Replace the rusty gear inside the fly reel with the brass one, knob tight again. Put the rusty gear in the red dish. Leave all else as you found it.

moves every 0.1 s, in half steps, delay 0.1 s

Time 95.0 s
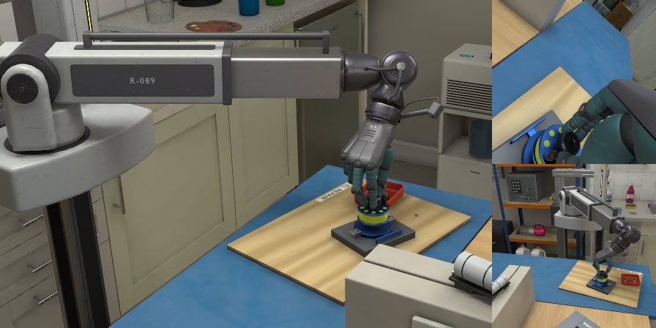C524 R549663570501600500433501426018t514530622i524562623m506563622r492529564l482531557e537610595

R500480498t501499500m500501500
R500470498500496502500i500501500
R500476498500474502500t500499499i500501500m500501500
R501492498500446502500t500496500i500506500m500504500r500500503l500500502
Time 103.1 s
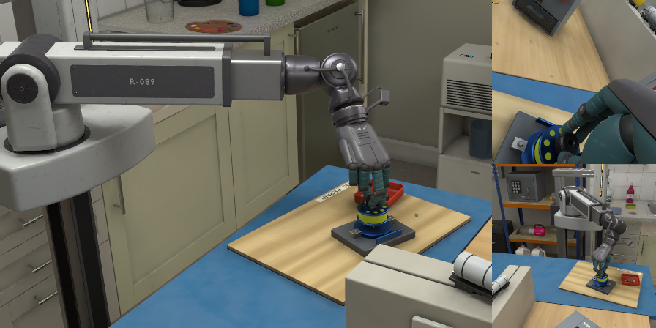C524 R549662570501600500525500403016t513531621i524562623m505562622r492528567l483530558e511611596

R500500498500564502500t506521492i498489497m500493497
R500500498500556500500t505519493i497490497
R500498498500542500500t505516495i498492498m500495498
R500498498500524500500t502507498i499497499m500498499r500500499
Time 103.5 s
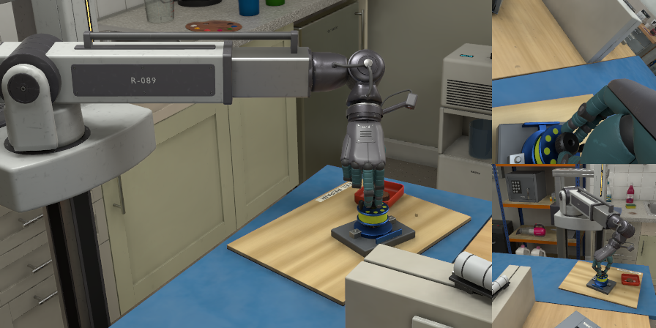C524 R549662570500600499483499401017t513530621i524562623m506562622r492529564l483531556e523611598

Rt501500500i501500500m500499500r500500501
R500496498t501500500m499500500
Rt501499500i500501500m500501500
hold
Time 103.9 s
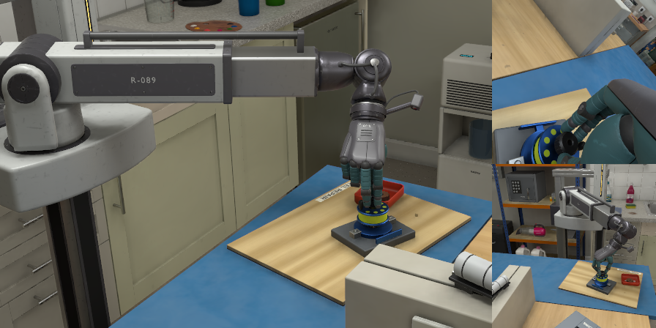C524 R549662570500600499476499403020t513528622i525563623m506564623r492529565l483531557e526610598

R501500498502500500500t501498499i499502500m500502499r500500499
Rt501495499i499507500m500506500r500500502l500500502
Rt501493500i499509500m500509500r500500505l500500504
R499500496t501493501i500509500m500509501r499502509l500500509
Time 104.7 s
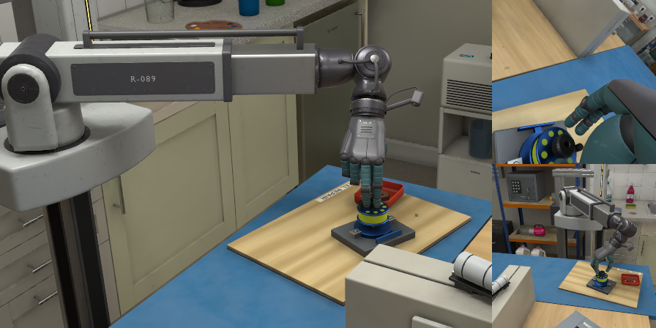C524 R549660570500600500476500403038t515521622i524574623m506574623r492530575l483531565e526609598

R487434499497500486500i500503500l500501503
R480430501496500476500l500501502
R476432502494500468500r500500501l500501502
R474436502493500465500l500501502
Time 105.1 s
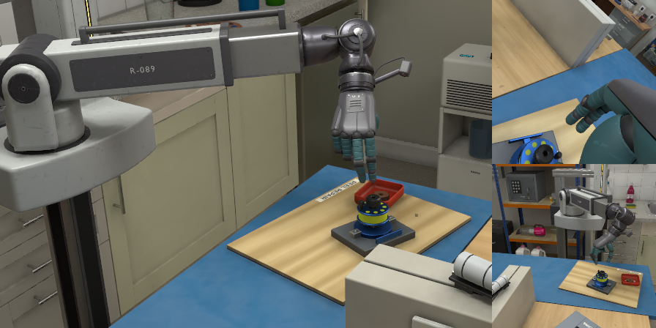C524 R546646570513599498476501403046t515517622i524578623m506578623r492531578l482532569e520599599

R476444502494500468500
R482458500496500476500
R489476498497500486500l500500501
R498490499499500494500
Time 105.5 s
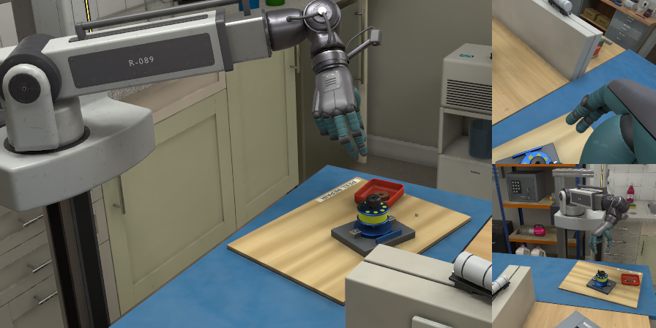C524 R543635571532594494477502403046t515517622i524578623m506578623r492531578l482532570e505592601

R501498498
hold
R499500496
hold
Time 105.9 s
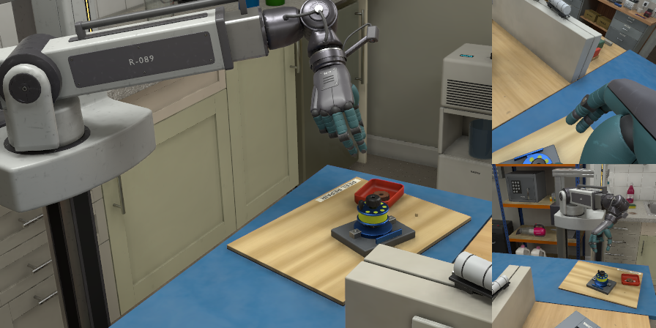C524 R543635571534594494477502403046t515517622i524578623m506578623r492531579l482532570e504591602

hold
hold
hold
hold
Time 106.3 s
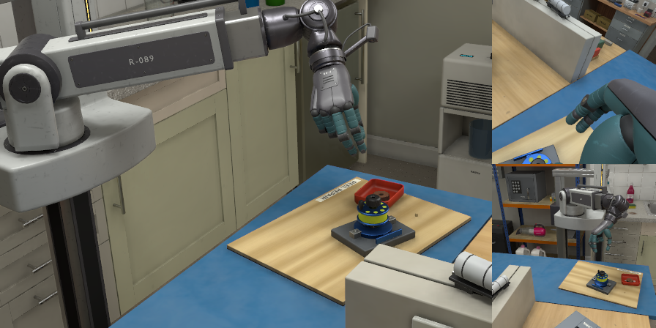C524 R542635571533594494477502403046t515517622i524578623m506578623r492531579l482532570e503591602

done
